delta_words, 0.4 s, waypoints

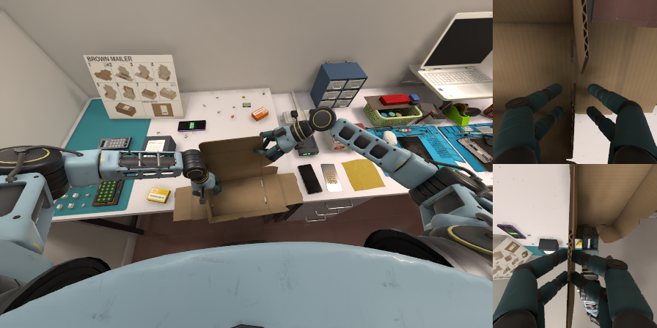R 45 478 321, -77 64 -7, 12 4 -99, 0, tips 19 -13 128, 19 0 124, -19 -1 127, -19 -13 129. L -155 643 243, 1 100 1, -99 1 -15, 34, tips 19 25 131, 19 -25 131, -19 -25 131, -19 25 131. Base. Camera 1485, 0 87 50, 100 0 0

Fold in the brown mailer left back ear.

R down 4 near 1 tipaway 0t500513495i500486491m500475479r500529482 L left 3 near 1 tipnear 1 open 1t500499500i500500500m500500500r500500500
